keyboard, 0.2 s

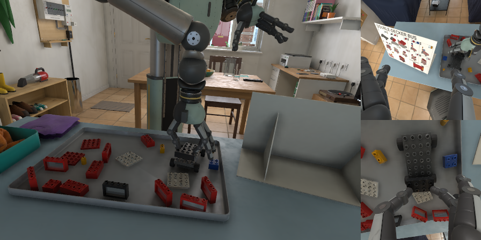R 38 321 575, 0 100 1, 95 0 -30, 37, tips 0 -27 145, 23 79 145, 0 28 147, -23 79 145. L 256 16 748, 19 77 -61, -98 22 -3, 126, tips 0 76 145, 23 -103 129, 0 -74 147, -23 -103 129. Base. Camera 410, 2 38 92, 100 -6 0

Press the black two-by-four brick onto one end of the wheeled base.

R> f5 s1 x15
